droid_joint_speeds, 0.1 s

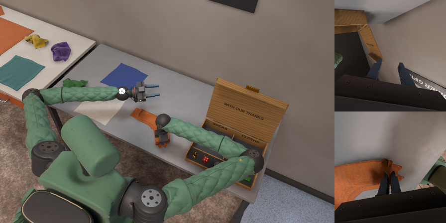R joints 79 40 -96 125 -105 83 -38, 584 -66 816, 1 1 -100, -83 -56 -2, 6. L joints 66 54 -77 117 140 4 92, 780 64 1021, 54 -84 2, 78 51 37, 45. Torso joints 623. Base. Camera -274 -430 2258, 59 23 -78, 41 -91 4

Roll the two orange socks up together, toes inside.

[0.00, 0.00, 0.00, 0.00, 0.00, 0.00, 0.00, 0.96, 0.02, 0.00, -0.02, -0.01, 0.29, -0.15, 0.31, 0.59, 0.001, 0.000, 0.000, 0.00]
